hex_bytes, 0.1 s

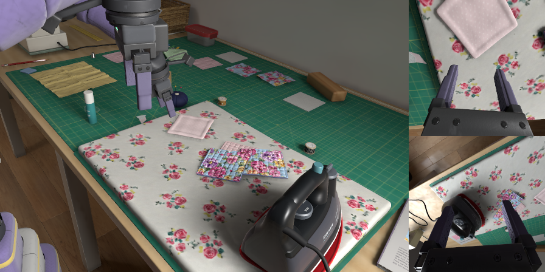R -83 201 420, 0 100 0, -37 0 93, 68. L -80 423 776, 23 97 12, 49 0 -87, 51. Camera 530, 3 55 84, 100 -5 0

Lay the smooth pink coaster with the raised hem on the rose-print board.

80080080080080080000081F7FB83C800800800400
